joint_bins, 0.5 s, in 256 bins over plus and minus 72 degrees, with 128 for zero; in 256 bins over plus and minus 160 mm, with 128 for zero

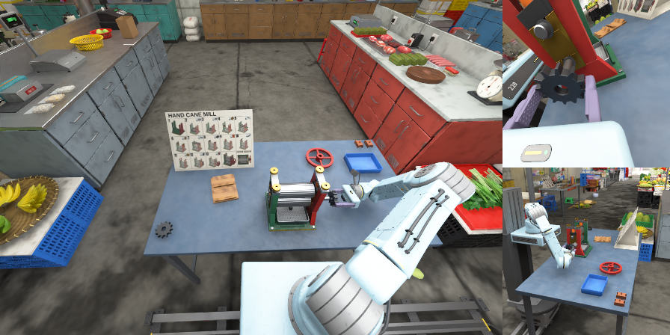R joints 54 76 20 87 0 112 5, 468 -162 89, -3 100 0, 96 3 -26, 69. Torso joints 595. Base. Head 0 49. Camera 18 184 780, 65 0 -76, 0 -100 0

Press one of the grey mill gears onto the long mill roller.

126 127 128 132 132 124 128 209 128 128 128 128 128 128
